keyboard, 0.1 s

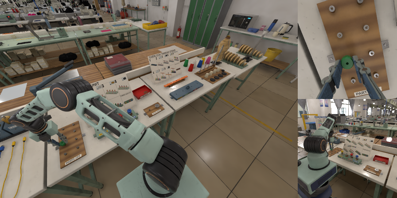R -560 673 273, -1 100 0, 83 0 55, 31. Base. Camera 726, 0 71 70, 100 0 0

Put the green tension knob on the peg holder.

> f2 x5
